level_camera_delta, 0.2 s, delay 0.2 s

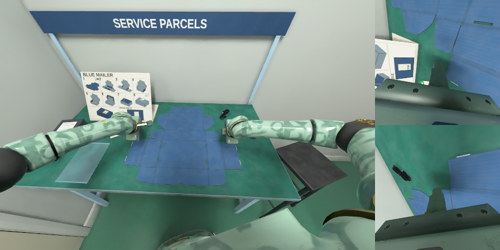R 207 525 433, 3 84 54, -3 54 -84, 0. L -251 520 450, 1 84 54, -4 54 -84, 0. Base. Head -15 46. Camera 585, 0 72 69, 100 0 0

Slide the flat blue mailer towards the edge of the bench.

R500542501501501500500 L506538499 B500500500
